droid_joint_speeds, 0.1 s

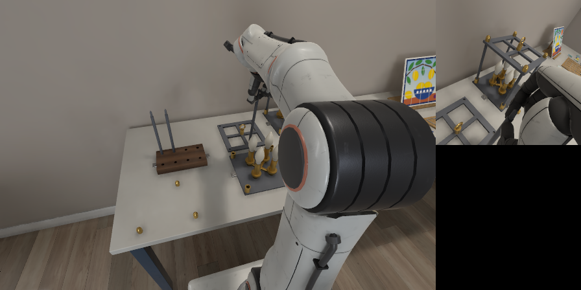R joints 11 3 96 -49 62 58, 650 -189 1095, 22 5 -97, 38 -92 4, 0, tips 24 51 154, 26 78 156, 9 64 89, -14 61 79, -31 59 72. Torso joints 424. Base. Head -14 43. Camera 22 136 1496, 71 -18 -68, -25 -97 0

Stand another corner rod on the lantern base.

[0.34, 0.23, -0.23, -0.17, 0.20, 0.15, 1.00, 0.000, 0.000, 0.000, 0.000, 0.000, 0.000, 0.000, 0.000, 0.000, 0.000, 0.000, 0.000, 0.000, 0.000, 0.000, 0.000, 0.000, 0.000, 0.00, 0.00, 0.00]
